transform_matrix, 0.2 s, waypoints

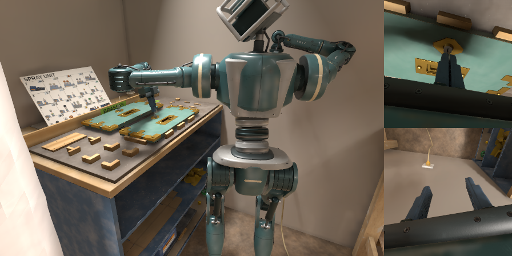R 359 -139 228, 0 0 -100, 0 100 0, 60. L 193 475 92, -9 -23 -97, 94 -34 0, 1. Base. Camera -906 136 461, 91 12 -39, 12 -99 -1
right matrix: -1.000 -0.003 -0.002 0.359 -0.003 1.000 -0.004 -0.139 0.002 -0.004 -1.000 0.228; gripper: 0.060
left matrix: 0.332 0.939 -0.087 0.193 0.910 -0.343 -0.234 0.475 -0.249 -0.002 -0.968 0.092; gripper: 0.001
base: 0.000 0.000 0.000

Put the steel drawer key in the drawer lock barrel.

left matrix: 0.332 0.939 -0.088 0.191 0.910 -0.343 -0.234 0.475 -0.249 -0.002 -0.968 0.091; gripper: 0.000
